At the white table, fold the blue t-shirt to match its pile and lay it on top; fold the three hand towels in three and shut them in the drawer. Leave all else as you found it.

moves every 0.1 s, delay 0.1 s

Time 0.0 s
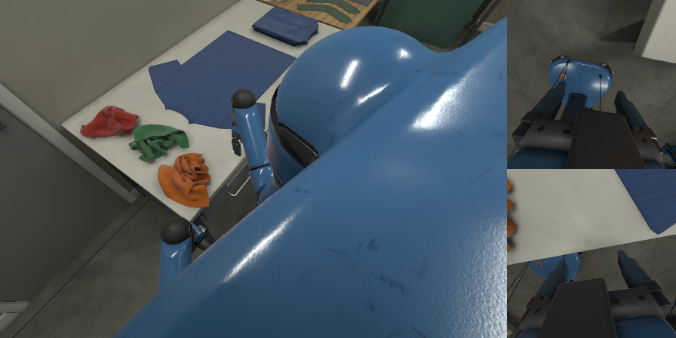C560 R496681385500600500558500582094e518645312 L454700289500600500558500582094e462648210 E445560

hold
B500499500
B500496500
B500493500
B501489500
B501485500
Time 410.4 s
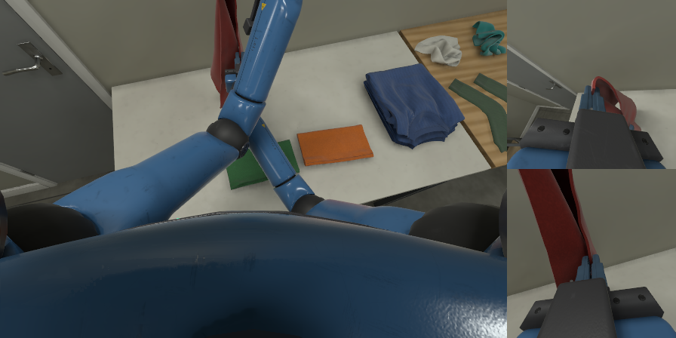C569 R493632403493507599600500507003e540641279 L484578405439539569573562530003e489609315 E500569

hold
hold
hold
hold
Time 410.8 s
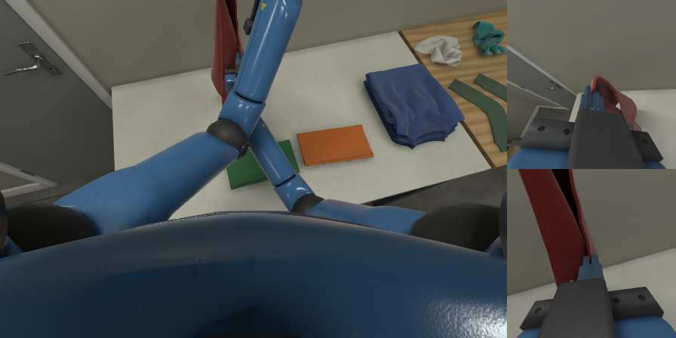C569 R493632403493507599600500507003e540641279 L484578405439539569573562530003e489609315 E500569

hold
hold
hold
hold
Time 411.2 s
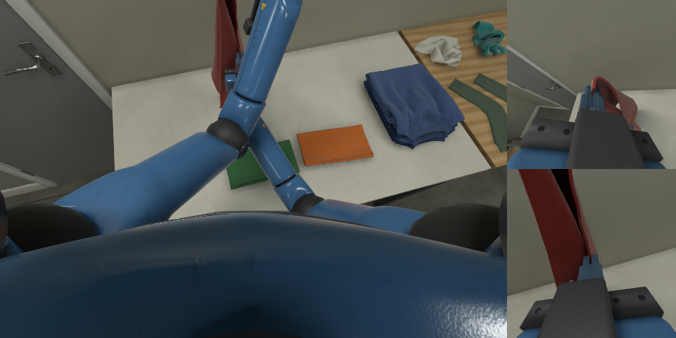C569 R493632403493507599600500507003e540641279 L484578405439539569573562530003e489609315 E500569

hold
hold
hold
hold
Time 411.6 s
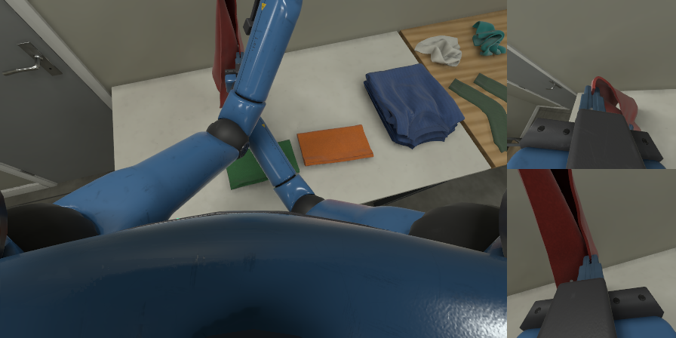C569 R493632403493507599600500507003e540641279 L484578405439539569573562530003e489609315 E500569

hold
hold
hold
hold
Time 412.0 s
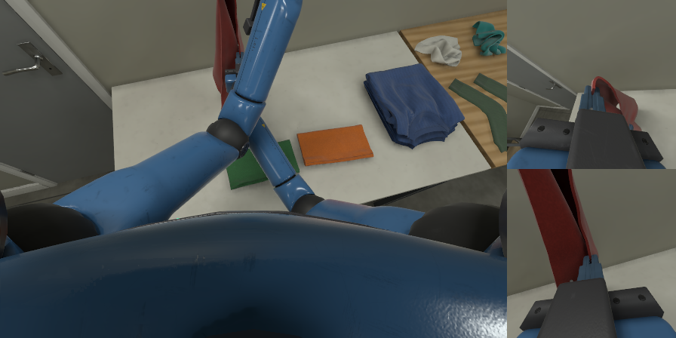C569 R493632403493507599600500507003e540641279 L484578405439539569573562530003e489609315 E500569

hold
hold
hold
R501499498500500499500 L499500498500503501500
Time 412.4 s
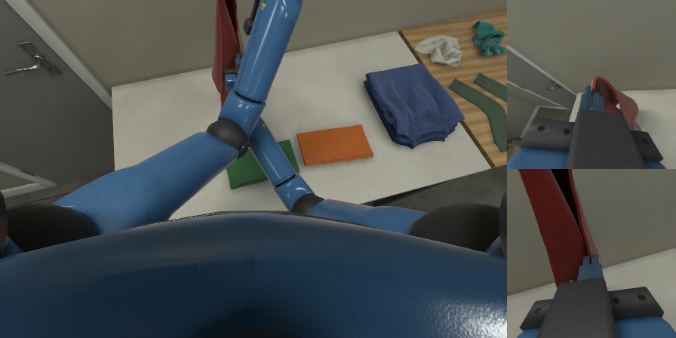C569 R493632403493507599600500507003e540641279 L484578405439539569573562530003e489609315 E500569

R503499497500500498500 L497500497501507502500
R504498496500499497500 L494499496501510503500
R504498494500499495500 L493499494501513505500
R505497494500499494500 L492500494502514505500
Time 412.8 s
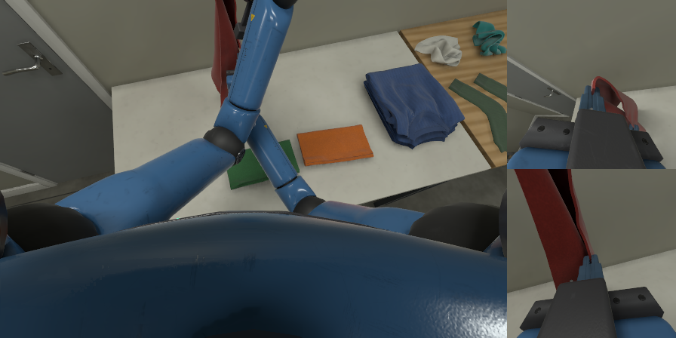C569 R494631401492508599600495508003e542642277 L482578403448536578574565519003e485616311 E500569

R505496494500498493500 L492500494502514505500
R506495495499498493500 L493500495501514505500
R506494495499498493500 L493500495501514505500
R506493495500498492500 L493501495501514505500
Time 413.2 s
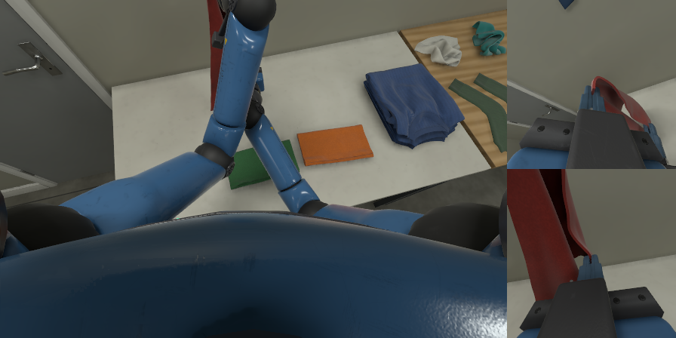C569 R497629399490510599598485511003e544643275 L479578401464531588571570505003e478624306 E500569

R507494495500498491500 L493501495501514505500
R507494495499497491500 L493501495501514505500
R507493495500497491500 L492501495501514505500
R507492495500497490500 L492501495501514505500
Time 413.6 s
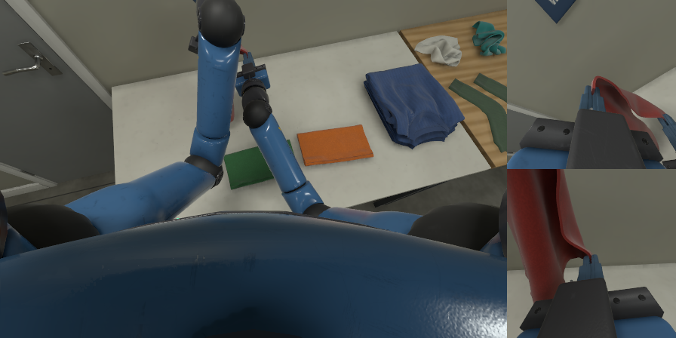C569 R500627397487512599595472515003e546644273 L475579399481527594565575491003e470629302 E500569

R507491495500497490500 L493502494501514505500
R508490494499497489500 L493502494501515505500
R509488494499497487500 L492502495501515505500
R509486495499496486500 L492502495501515505500
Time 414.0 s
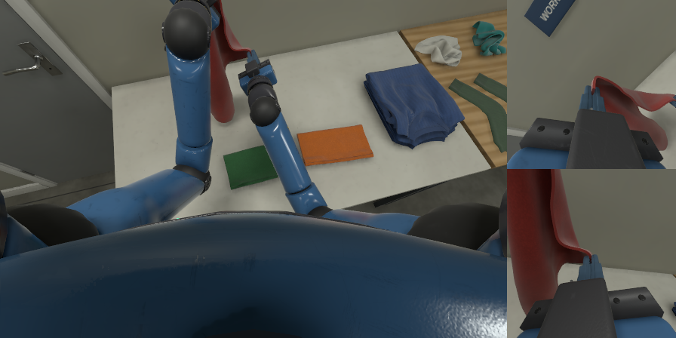C569 R504622395485515598587456520003e547644272 L472580396500525597556580479003e462633299 E500569

R510486495499496486500 L493503494501515505500
R510485495499496485500 L493503494501515505500
R509484495499496485500 L493503495501514505500
R509484496499496485500 L493503495501514505500
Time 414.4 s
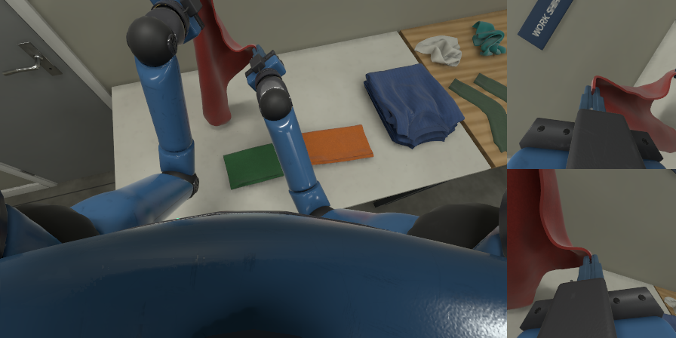C569 R508616392483520596574438526003e548644274 L469581394520524595543585469003e454635297 E500569

R508484497499496485500 L493503495501514505500
R507484497499496486500 L493503495501513505500
R506484497499496486500 L493503496501512504500
R506484497498496486500 L494503497500512504500
